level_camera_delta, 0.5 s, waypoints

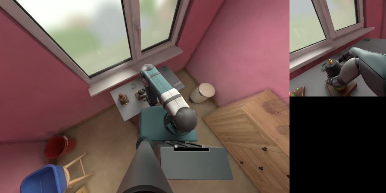R -42 935 408, -78 55 30, 36 0 93, 37, tips 16 10 125, 15 80 125, 6 44 72. Camera 1023, 0 93 36, 100 0 0

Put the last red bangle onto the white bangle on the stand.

R500513500500500500497t499502500i500498500m500500500
